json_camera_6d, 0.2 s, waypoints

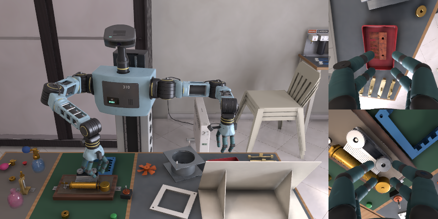R -301 272 1357, 0 89 45, 71 -31 63, 32, tips 19 -24 132, 19 24 131, -19 21 130, -19 -20 130. L 286 178 1464, 0 89 45, -19 -44 88, 31, tips 19 23 131, 19 -24 131, -19 -23 131, -19 23 131. Base. Camera 1733, 0 -89 -45
{"right": {"position": [-0.301, 0.272, 1.357], "rotation": [-0.708, -0.319, 0.630, 0.706, -0.314, 0.635], "gripper": 0.032, "thumb": [0.019, -0.024, 0.132], "index": [0.019, 0.024, 0.131], "middle": [-0.019, 0.021, 0.130], "ring": [-0.019, -0.020, 0.130]}, "left": {"position": [0.286, 0.178, 1.464], "rotation": [-0.982, 0.083, -0.167, -0.186, -0.442, 0.878], "gripper": 0.031, "thumb": [0.019, 0.023, 0.131], "index": [0.019, -0.024, 0.131], "middle": [-0.019, -0.023, 0.131], "ring": [-0.019, 0.023, 0.131]}, "base": [0.000, 0.000, 0.000]}

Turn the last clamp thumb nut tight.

{"right": {"position": [-0.295, 0.268, 1.366], "rotation": [-0.987, -0.078, 0.144, 0.164, -0.441, 0.882], "gripper": 0.032, "thumb": [0.019, -0.024, 0.132], "index": [0.019, 0.025, 0.131], "middle": [-0.019, 0.024, 0.131], "ring": [-0.019, -0.023, 0.131]}, "left": {"position": [0.286, 0.178, 1.464], "rotation": [-0.982, 0.084, -0.167, -0.186, -0.442, 0.877], "gripper": 0.031, "thumb": [0.019, 0.023, 0.131], "index": [0.019, -0.023, 0.131], "middle": [-0.019, -0.023, 0.131], "ring": [-0.019, 0.023, 0.131]}, "base": [0.000, 0.000, 0.000]}
